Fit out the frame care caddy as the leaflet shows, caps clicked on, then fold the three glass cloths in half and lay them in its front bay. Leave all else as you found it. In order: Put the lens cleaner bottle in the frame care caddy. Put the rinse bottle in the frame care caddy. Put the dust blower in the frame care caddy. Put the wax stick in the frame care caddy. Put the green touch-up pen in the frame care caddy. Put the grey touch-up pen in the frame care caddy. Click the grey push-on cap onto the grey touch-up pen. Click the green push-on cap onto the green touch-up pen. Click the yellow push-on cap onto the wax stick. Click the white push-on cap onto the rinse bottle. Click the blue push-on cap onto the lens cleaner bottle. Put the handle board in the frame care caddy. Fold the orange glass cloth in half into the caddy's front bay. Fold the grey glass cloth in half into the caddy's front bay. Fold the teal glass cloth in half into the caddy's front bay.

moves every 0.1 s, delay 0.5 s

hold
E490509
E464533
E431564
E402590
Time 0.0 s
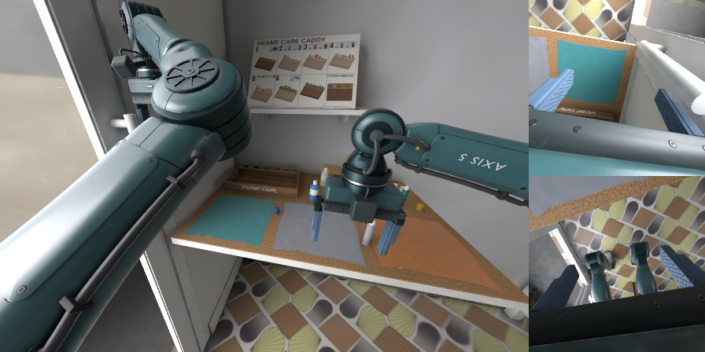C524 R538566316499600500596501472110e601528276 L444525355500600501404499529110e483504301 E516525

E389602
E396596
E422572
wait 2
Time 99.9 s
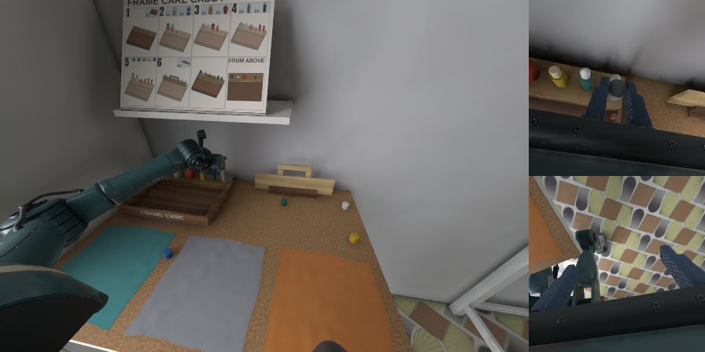C533 R599576256499600501595501469110e627542188 L454589405513564576599500484022e397565307 E518533

L501501504
L502501506
L502501507
L501500508
L501501507
L502501507
L502501506
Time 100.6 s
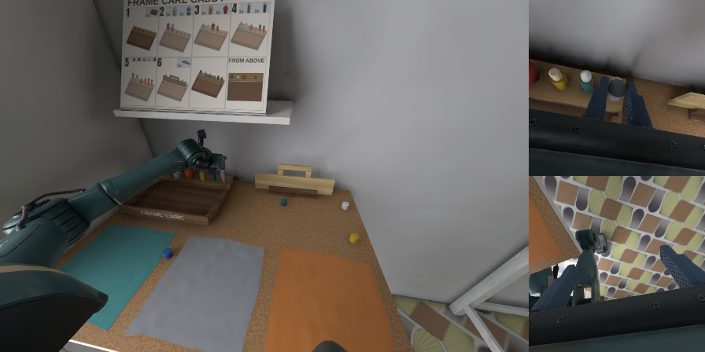C533 R599576256499600501595501469110e627542188 L454590406513564576599500484022e398565308 E518533

L500500504
L500500502
hold
hold
hold
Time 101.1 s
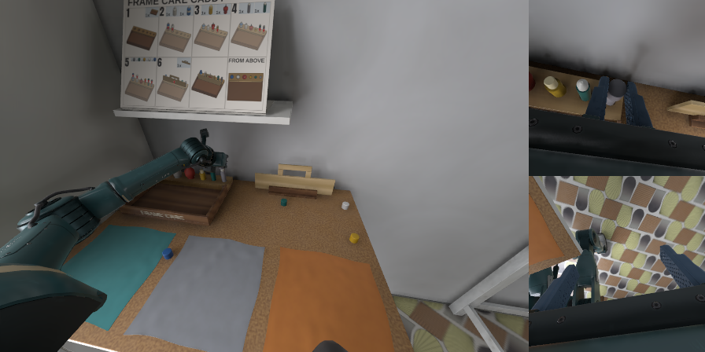C533 R599576256499600501595501469110e627542188 L455590410513564576599500484022e401566310 E518533

L500500500500501500500
L500501500
L500502500
L500504500
L500505500
L500505500
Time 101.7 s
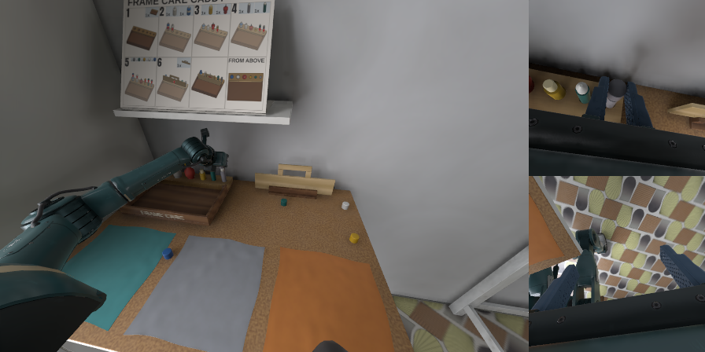C533 R599576256499600501595501469110e627542188 L455590411513564576599500483022e401566311 E518533

L500505500
L501505500
L501505500
L500505500
L500505500
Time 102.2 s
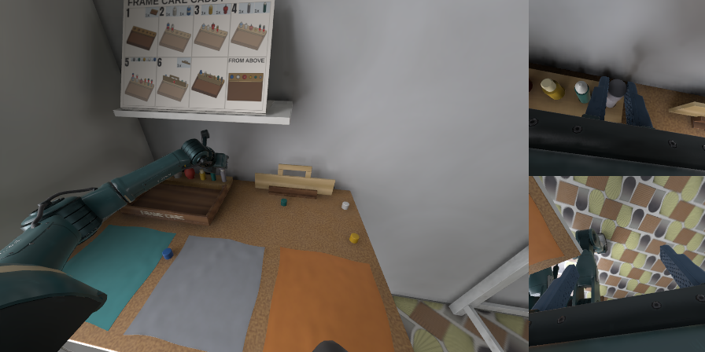C533 R599576256499600501595501469110e627542188 L455592411513564576599500483022e401567310 E518533

L500505500
L500507500499500500500
L499509500
L500501500500500500500
L500500500499500500500
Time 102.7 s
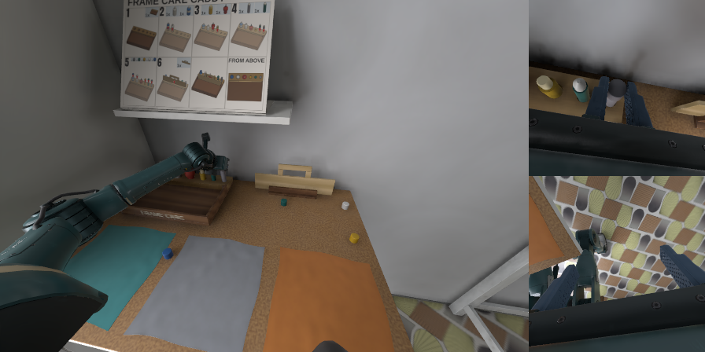C533 R599576256499600501595501469110e627542189 L455594411514563576599500483022e401568310 E518533

hold
hold
hold
hold
hold
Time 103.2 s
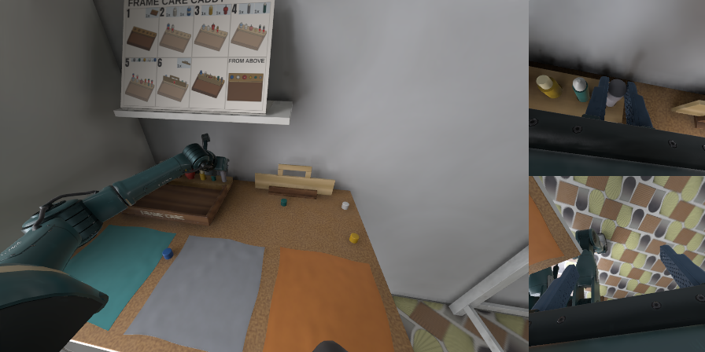C533 R599576256499600501595501469110e627542188 L455594411514564576598499483022e401568310 E518533

L499501500499500500500
L499502500
hold
L500503500
L500504500
L500505500
hold
L500506500
